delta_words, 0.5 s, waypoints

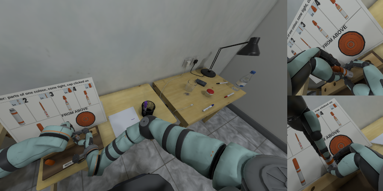R -318 548 181, -96 24 16, 16 0 99, 14, tips 13 26 104, 17 52 105, 3 53 104. L -316 505 181, -5 100 0, 66 3 -75, 15, tips 12 -23 105, 18 -51 106, 3 -51 106. Base. Camera 616, 6 74 67, 100 -7 0

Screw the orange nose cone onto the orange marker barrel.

R right 0 tipaway 0 close 14t501518493i500489496m500493497 L down 1 tipnear 1 cw 22 close 15t501489497i499506498m500502499 B500500500
